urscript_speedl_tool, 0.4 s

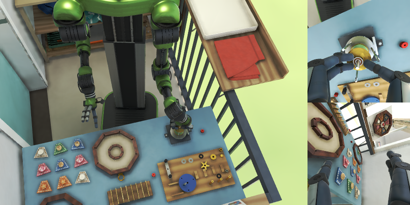R -304 1521 634, 6 15 -99, -26 -95 -16, 126, tips 0 -75 146, 12 74 147, -12 74 147. L 201 1589 637, -6 100 4, 98 7 -16, 19, tips 0 19 128, 12 -19 130, -12 -17 130. Base. Camera 1674, 3 89 45, 100 -3 0

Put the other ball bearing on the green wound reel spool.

speedl(in_tool([0.000, 0.000, 0.000, 0.00, 0.00, 0.00]), a=5) # right
rq_move(0) # right
set_thumb([0.000, 0.000, 0.000]) # right
set_index([0.000, 0.000, 0.000]) # right
set_middle([0.000, 0.000, 0.000]) # right
speedl(in_tool([0.000, -0.002, -0.016, 0.00, 0.00, 0.00]), a=5) # left
rq_move(205) # left
set_thumb([0.000, 0.006, 0.003]) # left
set_index([0.000, 0.000, 0.000]) # left
set_middle([0.000, 0.000, 0.000]) # left
set_base([0.000, 0.000, 0.000])
